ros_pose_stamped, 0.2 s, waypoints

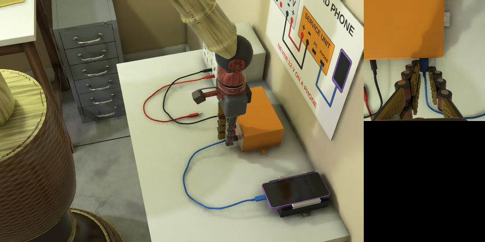R 601 -166 50, 0 0 -100, -11 -99 0, 15. Camera 263 -816 921, 21 64 -74, 94 -35 -3
pose: {position: {x: 0.6010, y: -0.1657, z: 0.0496}, orientation: {x: 0.998, y: -0.057, z: -0.001, w: 0.001}}
gripper: {position: 0.0148}

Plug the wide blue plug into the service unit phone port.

pose: {position: {x: 0.6044, y: -0.1667, z: 0.0510}, orientation: {x: 0.998, y: -0.059, z: 0.003, w: -0.002}}
gripper: {position: 0.0000}
